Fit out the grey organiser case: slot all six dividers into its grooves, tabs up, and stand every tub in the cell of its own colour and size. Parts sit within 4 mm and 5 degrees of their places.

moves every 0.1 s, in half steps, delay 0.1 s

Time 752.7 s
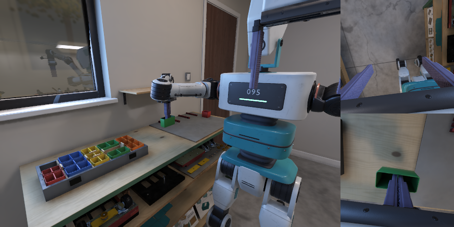C516 R491578493501600501571499571002e494521417 L561510330500600500429500571128e633461335

R419498431
R419500431
R419500433
R417500433
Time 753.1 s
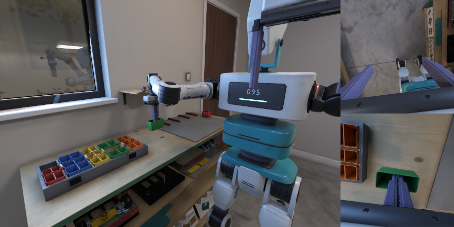C516 R473578478501600500571499571002e501523408 L561510330500600500429500571128e633461335

R419502433
R419502433
R419502433
R419502433
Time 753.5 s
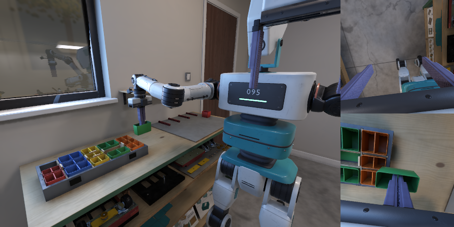C516 R453578461501600500571499571002e503524407 L561510330500600500429500571128e633461335

R419502433e493490507
R417502433
R418502435
R424504440
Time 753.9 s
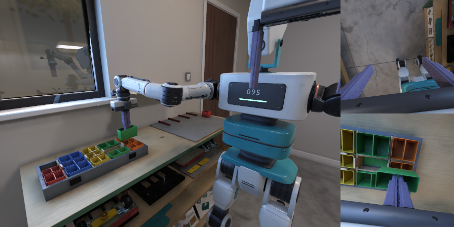C516 R437579447502600501571498571002e499522410 L561510330500600500429500571128e633461335

R435508449
R455518467
R477526488
R490518497
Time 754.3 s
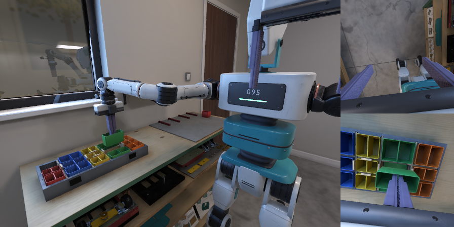C516 R425582438501600500570499571002e496524415 L561510330500600500429500571128e633461335

hold
R500500502500500502500
hold
hold
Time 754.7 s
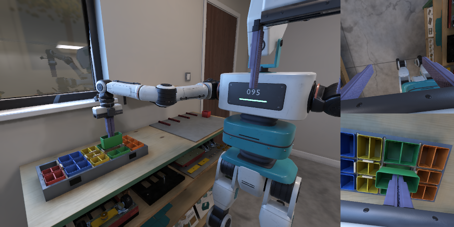C516 R425584437500600500571500571002e496524414 L561510330500600500429500571128e633461335

R500502504
hold
R502504504
R502506502
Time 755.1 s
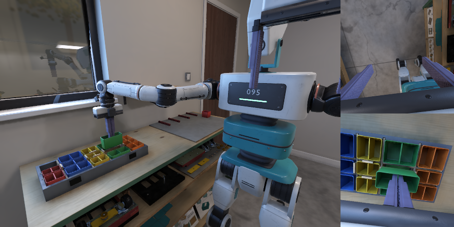C516 R425584438500600500571500571002e496525414 L561510330500600500429500571128e633461335

R500512500
R500520498
R500524500
R500524500
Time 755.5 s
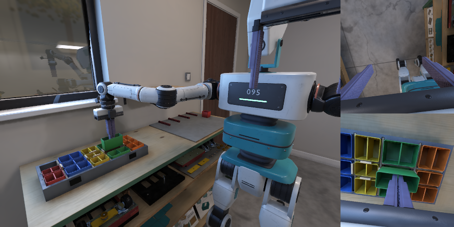C516 R425587438500600500571500571002e496527414 L561510330500600500429500571128e633461335

R500528500
R500530500
R498532500500500502500
R500536500
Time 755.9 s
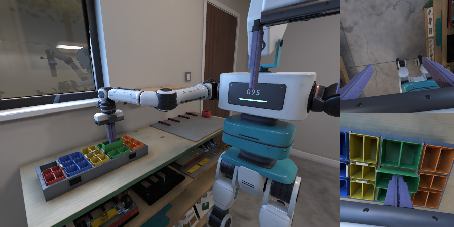C516 R425595438499600500571501571002e496530414 L561510330500600500429500571128e633461335

R500534500
R500530500
R500516500
R500504500
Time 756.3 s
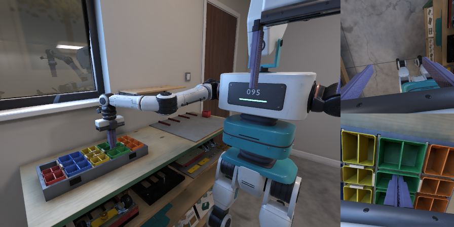C516 R425601438499600500571501571002e496534414 L561510330500600500429500571128e633461335

hold
hold
R500502500500500500511
hold
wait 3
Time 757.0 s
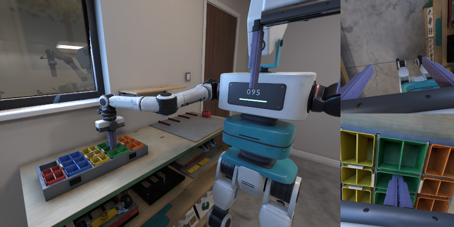C516 R425601438499600500571501571013e496534414 L561511330500600500429500571128e633461335

hold
R500488500
R500472500
R502454504
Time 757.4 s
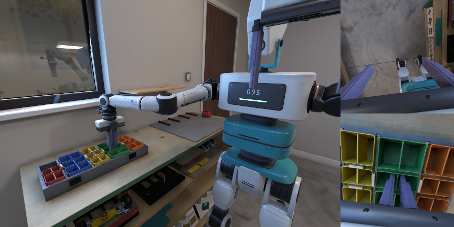C516 R425598438499600500571501571013e496533414 L561510330500600500429500571128e633461335

R509440509e505464492
R524446525
R543470547502500500500
R559490567504500502504
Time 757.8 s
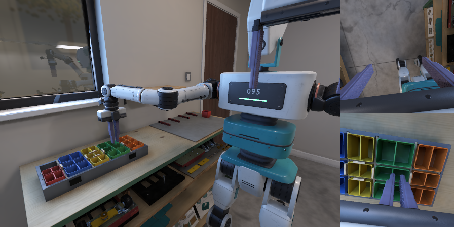C516 R430588444498600500571501571013e498528411 L561511330500600500429500571128e633461335

R569496574504500502500
R572496578e516506486
R572498580504500500500e509502491 Le500504502
R572498580504500500500
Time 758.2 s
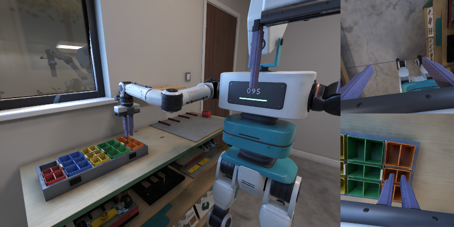C516 R446587461496600502571502571017e502529408 L561511330500600500429500571128e633461335

R574498578504500500500
R574496580504500500500
R574498580504500500500
R572498578504500500500
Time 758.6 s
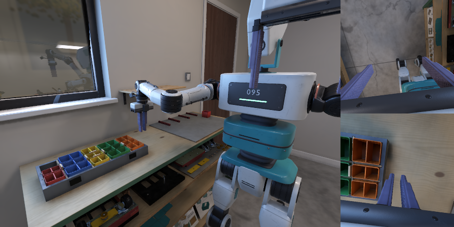C516 R464586480494600504570501571017e500530409 L561510330500600500429500571128e633461335

R572498578504500502500
R574498578
R574500578504500500500
R572500578504500500500
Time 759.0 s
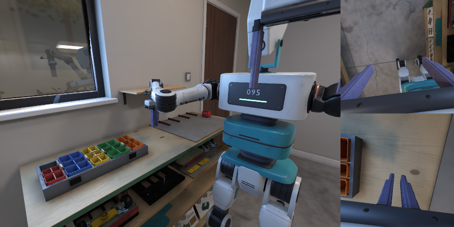C516 R478586495492599506570501571017e493531418 L561510330500600500429500571128e633461335

R572498576504500500500
R572498576504500500500
R574498576504500502500
R574498576
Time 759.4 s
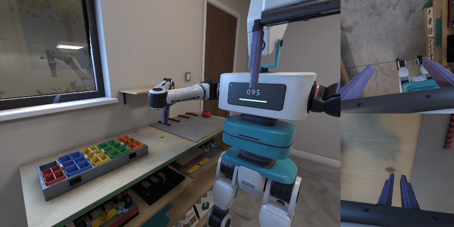C516 R497585514490599508570501571017e484529434 L561511330500600500429500571128e633461335

R574500576502500500500
R574500576504500500500
R574500576
R574498576504500500500
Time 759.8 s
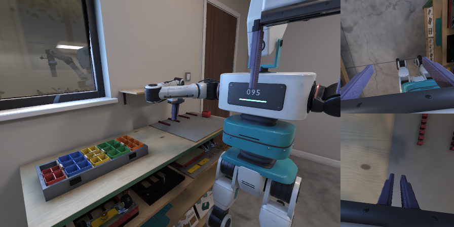C516 R511585529489599510570501571017e478527460 L561511330500600500429500571128e633461335

R574498576504502502500
R574500578504502502500
R574500578504500502500
R574500576506500503500
